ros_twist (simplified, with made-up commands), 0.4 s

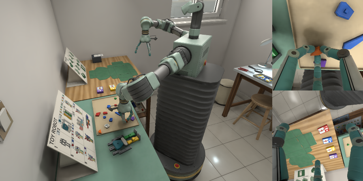R 441 -101 310, 0 0 -100, 0 100 0, 142, tips 0 -82 147, 71 41 147, -71 41 147. L 264 449 27, 0 0 -100, 99 -10 0, 16, tips 0 16 146, 14 -8 147, -14 -8 147. Base. Camera -230 1049 748, 47 -70 -54, -83 -55 -1

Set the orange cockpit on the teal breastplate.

right_twist: {linear: {x: 0.000, y: 0.000, z: 0.000}, angular: {x: 0.00, y: 0.00, z: 0.00}}
right_gripper: {position: 0.142}
right_thumb: {thumb_x: 0.000, thumb_y: 0.000, thumb_z: 0.000}
right_index: {index_x: 0.000, index_y: 0.000, index_z: 0.000}
right_middle: {middle_x: 0.000, middle_y: 0.000, middle_z: 0.000}
left_twist: {linear: {x: 0.000, y: 0.000, z: 0.005}, angular: {x: 0.00, y: 0.00, z: 0.00}}
left_gripper: {position: 0.001}
left_thumb: {thumb_x: 0.000, thumb_y: 0.000, thumb_z: 0.000}
left_index: {index_x: 0.000, index_y: 0.000, index_z: 0.000}
left_middle: {middle_x: 0.000, middle_y: 0.000, middle_z: 0.000}
cmd_vel: {linear: {x: 0.000, y: 0.000}, angular: {z: 0.000}}
